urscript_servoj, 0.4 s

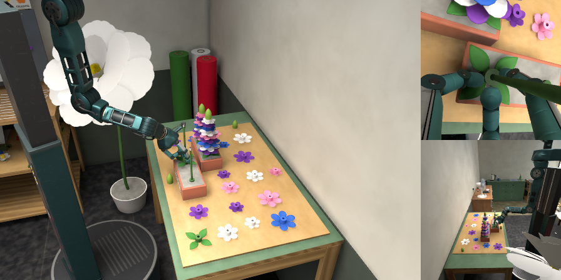R joints 53 -5 84 48 -70 50, 366 -227 843, 39 -34 -86, -62 -79 3, 26, tips 0 -20 144, 19 11 158, 19 -11 99. Torso joints 836. Base. Camera -254 -1265 1731, 50 67 -55, 80 -60 -1
servoj([0.9235, -0.0898, 1.4721, 0.8415, -1.2172, 0.8669])
rq_move(211)
set_thumb([0.000, -0.020, 0.144])
set_index([0.019, 0.011, 0.158])
set_middle([0.019, -0.011, 0.099])
set_torso([0.836])
set_base([0.000, 0.000, 0.0000])

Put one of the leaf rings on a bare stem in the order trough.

servoj([0.9231, -0.0904, 1.4708, 0.8411, -1.2199, 0.8682])
rq_move(201)
set_thumb([0.000, -0.022, 0.145])
set_index([0.026, 0.015, 0.157])
set_middle([0.019, -0.010, 0.099])
set_base([0.000, 0.000, 0.0001])
